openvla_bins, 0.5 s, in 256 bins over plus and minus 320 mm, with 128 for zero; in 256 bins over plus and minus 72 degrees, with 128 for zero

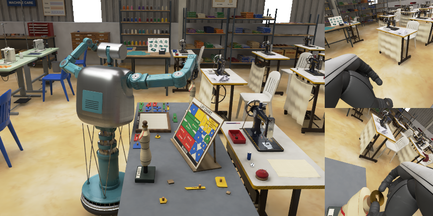R 249 -224 2322, -9 92 39, 51 -29 81, 15, tips 17 26 107, 17 66 108, 7 45 65. L -508 -455 2630, 54 83 12, -27 31 -91, 19, tips 15 -23 124, 16 -71 125, 7 -43 74. Base. Camera 854, 1 -94 -33

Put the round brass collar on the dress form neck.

128 132 130 128 128 128 29 128 128 128 128 128 128 128 128 128 128 128 128 128 128 128 51 128 128 128 128 128 128 128 128 128 128 128 128
